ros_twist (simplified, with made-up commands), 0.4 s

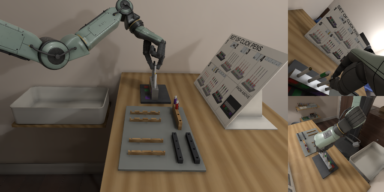R 776 234 966, 0 -30 -96, 92 -37 12, 0, tips 19 44 148, 22 68 150, 8 54 76, -14 52 67. Camera 544 -578 1225, 20 88 -43, 98 -21 3

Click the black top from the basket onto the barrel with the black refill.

twist: {linear: {x: 0.001, y: 0.000, z: -0.022}, angular: {x: -0.01, y: 0.00, z: -0.02}}
gripper: {position: 0.000}
thumb: {thumb_x: 0.000, thumb_y: 0.000, thumb_z: 0.000}
index: {index_x: 0.000, index_y: 0.000, index_z: 0.000}
middle: {middle_x: 0.000, middle_y: 0.000, middle_z: 0.000}
ring: {ring_x: 0.000, ring_y: 0.000, ring_z: 0.000}
